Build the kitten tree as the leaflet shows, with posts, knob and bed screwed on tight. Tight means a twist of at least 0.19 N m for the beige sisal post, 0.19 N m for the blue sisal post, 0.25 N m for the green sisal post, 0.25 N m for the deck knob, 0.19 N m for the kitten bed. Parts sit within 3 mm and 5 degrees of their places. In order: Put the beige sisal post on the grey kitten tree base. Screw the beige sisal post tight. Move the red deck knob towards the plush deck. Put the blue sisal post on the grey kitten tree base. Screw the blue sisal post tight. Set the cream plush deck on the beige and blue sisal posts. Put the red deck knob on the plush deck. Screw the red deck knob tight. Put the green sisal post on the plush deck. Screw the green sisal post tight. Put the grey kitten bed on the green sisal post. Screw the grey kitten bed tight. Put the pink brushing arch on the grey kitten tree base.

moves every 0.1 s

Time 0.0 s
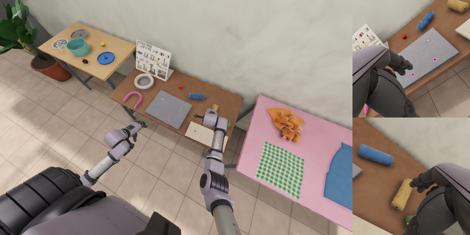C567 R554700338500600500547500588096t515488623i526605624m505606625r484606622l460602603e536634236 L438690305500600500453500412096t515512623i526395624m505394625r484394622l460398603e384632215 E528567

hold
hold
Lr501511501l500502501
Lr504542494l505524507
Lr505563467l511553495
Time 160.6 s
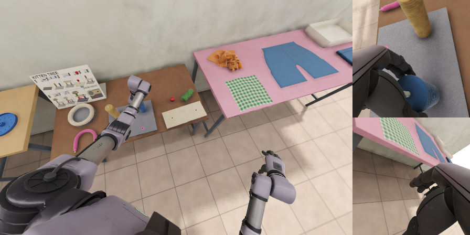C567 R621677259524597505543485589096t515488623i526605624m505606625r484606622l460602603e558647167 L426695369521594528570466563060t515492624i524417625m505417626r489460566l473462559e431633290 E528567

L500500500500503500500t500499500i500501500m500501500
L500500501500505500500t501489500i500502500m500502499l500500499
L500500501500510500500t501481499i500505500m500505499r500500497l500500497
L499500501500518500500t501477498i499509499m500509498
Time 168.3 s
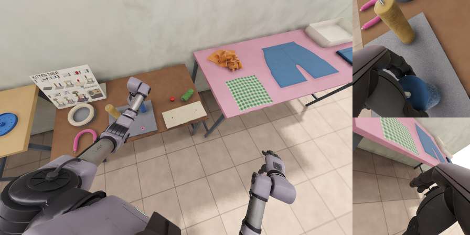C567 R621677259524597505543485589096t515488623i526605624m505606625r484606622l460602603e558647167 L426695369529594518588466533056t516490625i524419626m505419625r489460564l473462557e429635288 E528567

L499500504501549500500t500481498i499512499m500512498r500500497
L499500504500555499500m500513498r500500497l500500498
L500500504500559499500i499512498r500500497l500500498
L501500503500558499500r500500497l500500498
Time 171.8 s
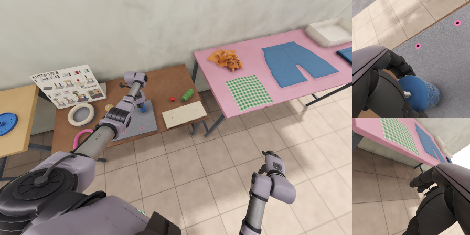C567 R621677259524597505543485589096t515488623i526605624m505606625r484606622l460602603e558647167 L426695369482594529466466588058t514491624i524418626m505417626r488457556l472460551e433621302 E528567

L501499502501491501500t500501500
L501500502501484500500t500501500i500501500m500501500
L501500502501472500500t500503500i500498500m500498500
L501500503500461500500t500506500i501493500m500493500r500501503l500501502
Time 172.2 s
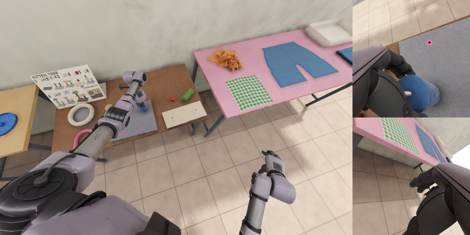C567 R621677259524597505543485589096t515488623i526605624m505606625r484606622l460602603e558647167 L426695369473594522440465572063t514493624i524415626m505415626r488457556l472460551e432621303 E528567

L502501504500451500500t501505500i501492500m500493499r500502506l500501504
L502501503500445500500t501502500i500495500m500496499r500502507l500501504
L500501502500442500500i500499500m500500499r500501505l500501505
L499501502501440499500t500499500i500501500m500501500r500501504l500501504
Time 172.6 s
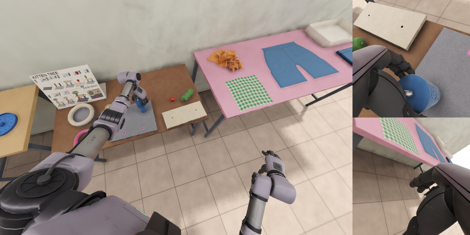C567 R621677259524597505543485589096t515488623i526605624m505606625r484606622l460602603e558647167 L427695370465593495407465506071t515496624i524410626m505410625r489460564l473461557e426622300 E528567

L498500503501442499500l500501503
L498501503500440499500i500501500l500501502
L498501502500442500500
L497501502501442500500
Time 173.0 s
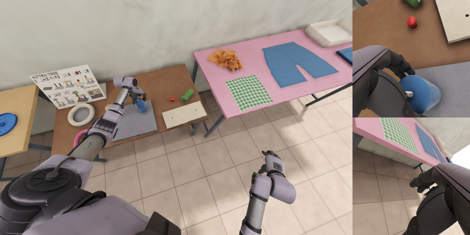C567 R621677259524597505543485589096t515488623i526605624m505606625r484606622l460602603e558647167 L427695370481593470435465432070t515496625i524411626m505410625r489460566l473463559e416629291 E528567

L496501501501441500500
L496501500500440500500
L497501500500440500500
L497501499500441500500
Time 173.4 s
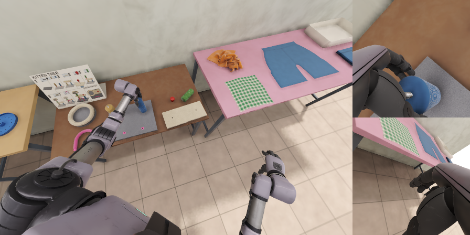C567 R621677259524597505543485589096t515488623i526605624m505606625r484606622l460602603e558647167 L426695370511594467512465407070t515496625i524411626m505410625r489460566l473463559e413635283 E528567

L497501498500441500500
L497501497500441501500
L498500497500442501500
L499500497500440500500
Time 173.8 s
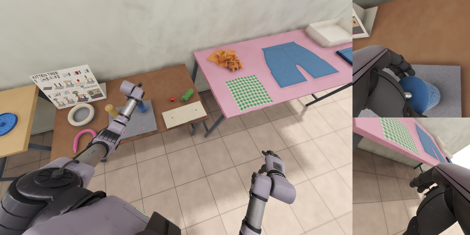C567 R621677259524597505543485589096t515488623i526605624m505606625r484606622l460602603e558647167 L426695370533594488579465450070t515496625i524411626m505410625r489460566l473463559e418638281 E528567

L500500497500441500500
L500500496499442501500
L501500496499442501500
L502501496499442500500
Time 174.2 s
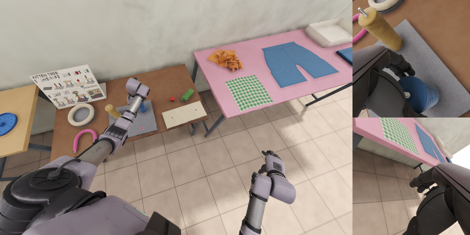C567 R621677259524597505543485589096t515488623i526605624m505606625r484606622l460602603e558647167 L426695370531594518589465528070t515496625i524411626m505410625r489460566l473463559e427636285 E528567

L502501497499453500500
L501500498499465500500
L501499499499481500500
L501500499
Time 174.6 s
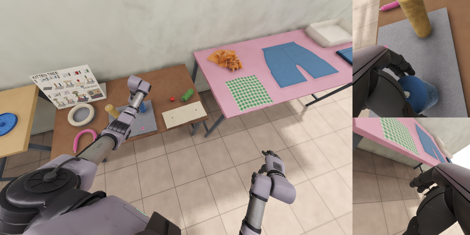C567 R621677259524597505543485589096t515488623i526605624m505606625r484606622l460602603e558647167 L426695369521594528569465564070t515496625i524411626m505410625r489460566l473463559e431632291 E528567

hold
hold
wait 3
L499501499
hold
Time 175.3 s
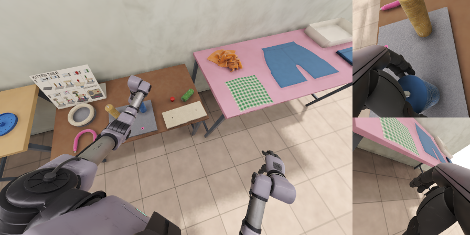C567 R621677259524597505543485589096t515488623i526605624m505606625r484606622l460602603e558647167 L426695369521594528569466563070t515496625i524411626m505410625r489460566l473463559e431632291 E528567

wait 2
Lt500499500i500501500m500502500
Lt500496500i500504500m500505500
L500500500500501500500m500505500
Lt500496500i500504500m500505500
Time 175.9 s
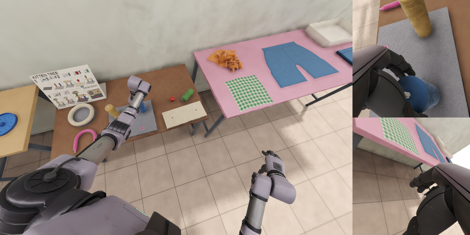C567 R621677259524597505543485589096t515488623i526605624m505606625r484606622l460602603e558647167 L425696369521594528570466563064t515493624i524414626m505414625r489460566l473463559e431632290 E528567

L500500500500501500500t500496500i500504500m500505500
Lt500501500i500504500m500505500
L500500500500501500500i500504500m500499500
L500500500500502500500i500505500m500499500
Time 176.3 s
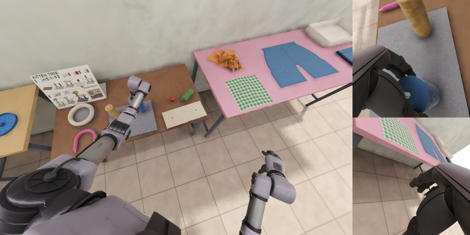C567 R621677259524597505543485589096t515488623i526605624m505606625r484606622l460602603e558647167 L425696369521594527571466562060t515493624i524418626m505417625r489460566l473463559e431633290 E528567

L500500500500503500500i500501500
L500500500500505500500t501485499i500507499m500508499r500500499l500500499
L500499501500510500500t502469496i499514498m500515497r500500497l500500497
L500499501501517500500t503459491i498520497m500520495
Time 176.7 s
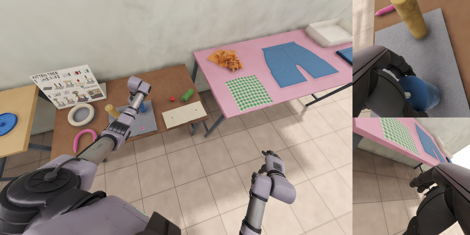C567 R621677259524597505543485589096t515488623i526605624m505606625r484606622l460602603e558647167 L425696369523594525576466556056t515490624i524419625m505419625r489460564l473463558e430633290 E528567

L499500502501529500500i498520496r500500497l500500497
L498500502500540499500t502461490i498524495m500522494r500500497l500500498
L498500503500547499500l500500498
L499500503501552499500r500500497l500500498
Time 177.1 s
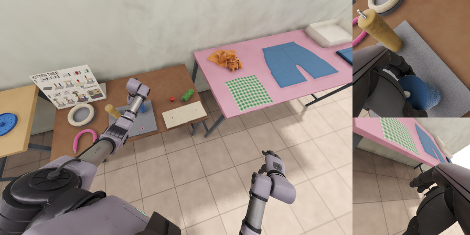C567 R621677259524597505543485589096t515488623i526605624m505606625r484606622l460602603e558647167 L426696369532594509594467509054t515488624i524419625m505419625r489460561l473463555e427636285 E528567

L499500503501555498500
L500500503500556498500r500499497l500499498
L500500503500556498500
L501500503500555498500
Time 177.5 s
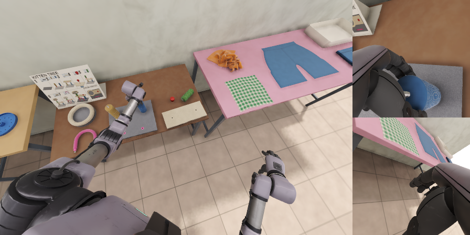C567 R621677259524597505543485589096t515488623i526605624m505606625r484606622l460602603e558647167 L426696370528594482571467438054t514488624i524419625m505419625r488459557l473462553e419638280 E528567

L501500502499556498500r500499499l500499499
L502500502499556498500
L502500501499554498500
L502499500498555499500t504461490r500498499l500499499
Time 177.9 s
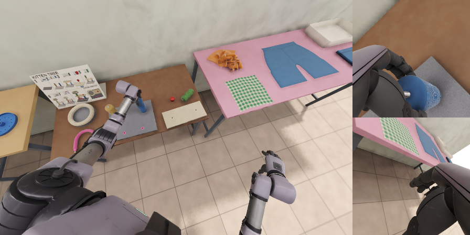C567 R621677259524597505543485589096t515488623i526605624m505606625r484606622l460602603e558647167 L426696370507594467503467406054t514488624i524420625m505419625r488458556l472461552e413636282 E528567

L502499500498556499500
L502499499498555499500
L502499499498555500500
L501499498498555501500
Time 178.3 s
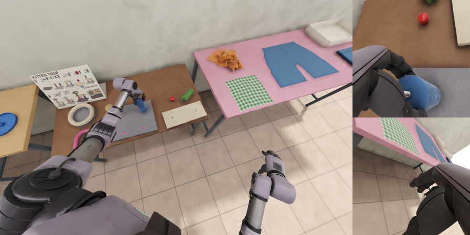C567 R621677259524597505543485589096t515488623i526605624m505606625r484606622l460602603e558647167 L427696370483594471440467427054t515488624i524419625m505419625r488457555l472460551e415631289 E528567

L501499498498555501500
L500499497498555501500
L500499497498556501500
L499499497499554502500
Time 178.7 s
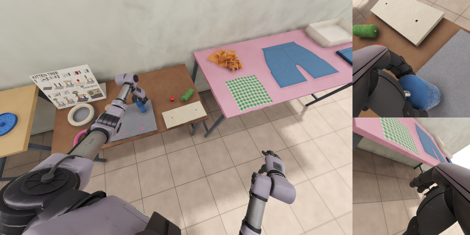C567 R621677259524597505543485589096t515488623i526605624m505606625r484606622l460602603e558647167 L427696369467594496406467504054t516488624i524419625m505419625r488457555l472460551e422625298 E528567

L499499497499547502500
L499499498499537502500t501462490
L499499499499528502500
L499499499500521503500
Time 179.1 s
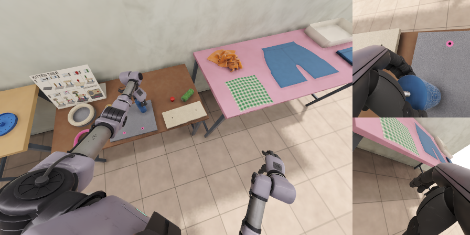C567 R621677259524597505543485589096t515488623i526605624m505606625r484606622l460602603e558647167 L426696369470594514423468555054t515488624i524419625m505419625r488457555l472460551e429620303 E528567

L500499500501515502500
L500499500501510502500
L500499501501505502500
hold
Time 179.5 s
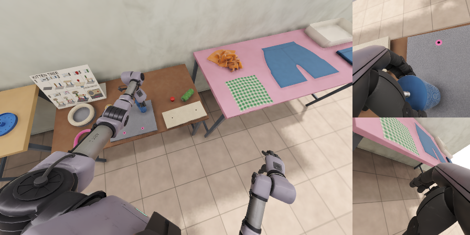C567 R621677259524597505543485589096t515488623i526605624m505606625r484606622l460602603e558647167 L426696369473594519433467567054t514488624i524420625m505419625r488457555l472460551e431620303 E528567

L500499501501501502500
hold
hold
L500499500501507502500
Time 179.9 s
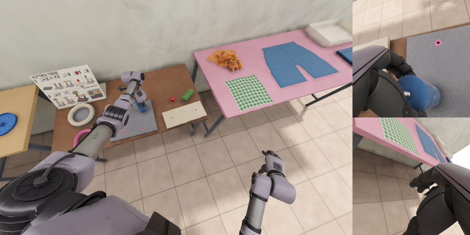C567 R621677259524597505543485589096t515488623i526605624m505606625r484606622l460602603e558647167 L426696369472594519434467567054t514488624i524420625m505419625r488457555l472460551e431620303 E528567

L500499500501514502500
L499499500501519501500
L499499500502521501500
L499499500502520502500
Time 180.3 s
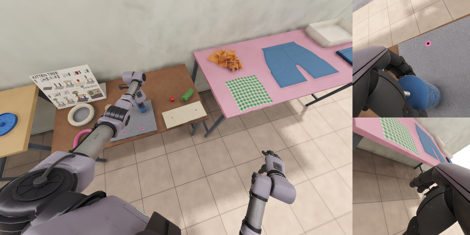C567 R621677259524597505543485589096t515488623i526605624m505606625r484606622l460602603e558647167 L426696369479594525452468582054t516488624i524420625m505419625r488457555l472460551e432620303 E528567

L499499500501516502500
L500499501501509502500
L500500501502503502500
hold
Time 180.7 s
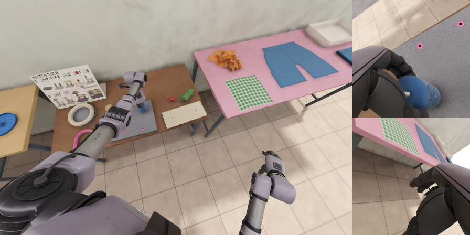C567 R621677259524597505543485589096t515488623i526605624m505606625r484606622l460602603e558647167 L426696368482595527464468588053t517488624i523421625m505419625r488457555l472460551e433620303 E528567

hold
L500499501502508502500
L499499501502514502500
L499500501502514501500
